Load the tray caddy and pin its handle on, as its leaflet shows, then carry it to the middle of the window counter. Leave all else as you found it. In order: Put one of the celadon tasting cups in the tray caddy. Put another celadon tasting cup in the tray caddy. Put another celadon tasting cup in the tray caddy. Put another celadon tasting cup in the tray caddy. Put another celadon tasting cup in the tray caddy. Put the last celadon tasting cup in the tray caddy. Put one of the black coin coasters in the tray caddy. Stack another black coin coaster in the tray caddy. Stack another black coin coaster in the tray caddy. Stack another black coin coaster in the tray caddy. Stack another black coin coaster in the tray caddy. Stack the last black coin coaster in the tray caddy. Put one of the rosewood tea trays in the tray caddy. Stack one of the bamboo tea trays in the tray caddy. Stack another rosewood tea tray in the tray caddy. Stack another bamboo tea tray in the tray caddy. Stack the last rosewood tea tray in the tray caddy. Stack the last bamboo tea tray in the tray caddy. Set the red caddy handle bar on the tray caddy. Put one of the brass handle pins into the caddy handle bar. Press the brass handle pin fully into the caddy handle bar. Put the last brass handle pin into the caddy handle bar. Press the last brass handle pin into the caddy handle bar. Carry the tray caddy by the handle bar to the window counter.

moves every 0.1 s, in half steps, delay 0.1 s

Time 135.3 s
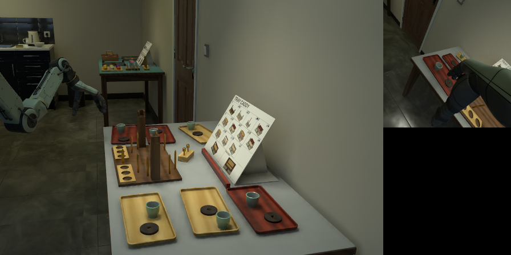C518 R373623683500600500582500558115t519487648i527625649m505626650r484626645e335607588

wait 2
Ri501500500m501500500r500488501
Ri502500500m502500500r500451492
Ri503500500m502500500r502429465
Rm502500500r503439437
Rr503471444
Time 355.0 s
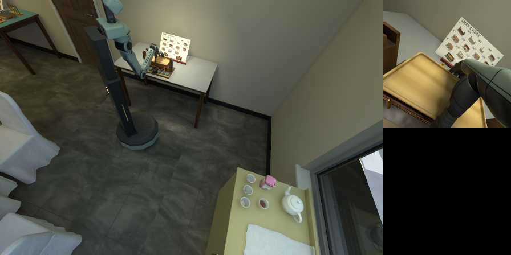C553 R423796731501600503530497595115t519477642i528635643m505634645r484635640e387783631

R505514504503498503500
R504520501
R502520501t499519505r500499500
R500520500
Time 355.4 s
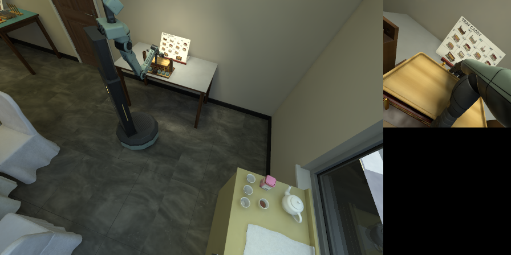C553 R424800731499600504529497596115t519477642i528635643m505634645r484635640e386783630

R498520499
R500520500
R500520500
R500512500
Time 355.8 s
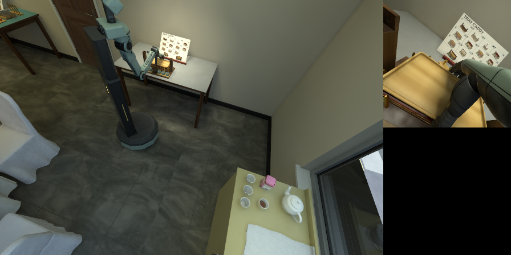C553 R424805731499600504529496596115t519477642i528635643m505634645r484636640e386784628

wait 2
R500502500t499519506i500486505r500499500
Rt498509503i500494502m500497500
Rt501500500i500501500m500501500r500501500
Rt500500499
Rt500499499i500501499m500501499r500501499
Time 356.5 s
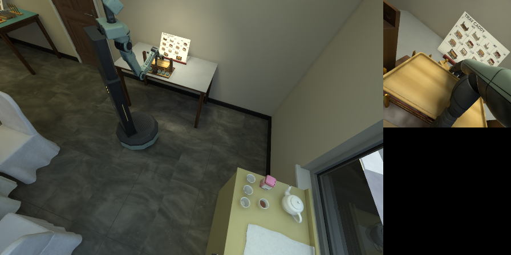C553 R423806731499600504529497596115t519475641i528638643m505636645r484637640e385784628

Rt498499499i500500499r500501499
Rt500498499i500501498m500502498r500502498
Rt500495497i500505496m500507495r500505496
Rt501495496m500506495
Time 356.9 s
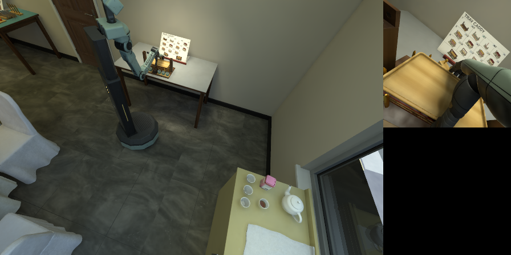C553 R423806731499600504529496596115t519472639i528639641m505638642r484639638e385784628

Rt500497498i499503498m500504497
Rt500501500
R503478503
R506446506m500499500
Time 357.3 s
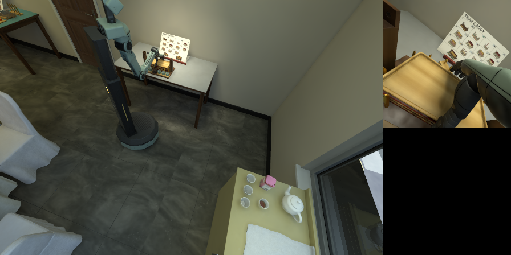C553 R424804731499600504529496596115t519471638i527642639m505642639r484642635e386784628

R508436507
R508448507500500500500
R504468506
hold
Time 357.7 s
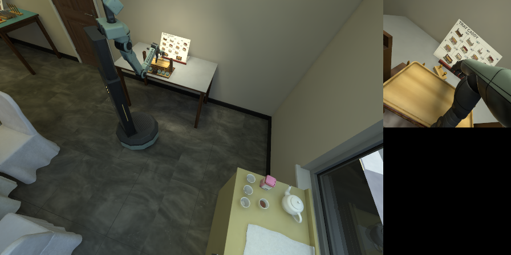C553 R425793733499600504529496596115t519471638i527642639m505641639r484642635e389781634

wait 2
Rt500500501i501498502m500500501
Rt502504504i502494505m501497503r500484505
Rt500509507i503491507m502492506r500441499
Rt500514508i503491506m503487508r501417472
